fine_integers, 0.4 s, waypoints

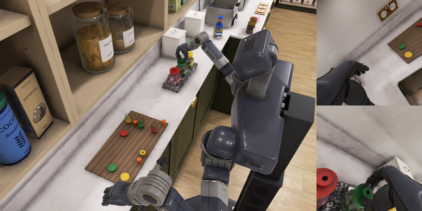R 519 -568 147, 6 -11 -99, 95 -31 9, 20, tips 14 28 124, 24 64 125, 6 63 125, -10 43 56, -22 42 51. L 299 457 259, 0 0 -100, -100 0 0, 96, tips 15 12 123, 21 -106 124, 4 -106 125, -13 -107 122, -28 -104 102. Base. Camera 37 760 1047, 32 -66 -68, -90 -44 0
51928,-56846,14707,24459,17699,-298,2033,1411,2826,12425,2356,6369,12481,581,6348,12495,-1001,4283,5606,-2172,4203,5117,29881,45677,25931,22201,-22199,-34,9600,1508,1200,12309,2108,-10566,12423,400,-10620,12530,-1252,-10690,12154,-2812,-10437,10222,0,0,0

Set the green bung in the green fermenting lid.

51875,-57140,14444,25091,18042,1270,520,1524,3950,12129,2312,5926,12434,561,5691,12343,-1013,4310,5587,-2103,4168,5162,29888,45660,25937,22191,-22190,-28,9600,1508,1199,12309,2108,-10566,12423,400,-10620,12530,-1252,-10691,12154,-2812,-10437,10222,-3,1,2
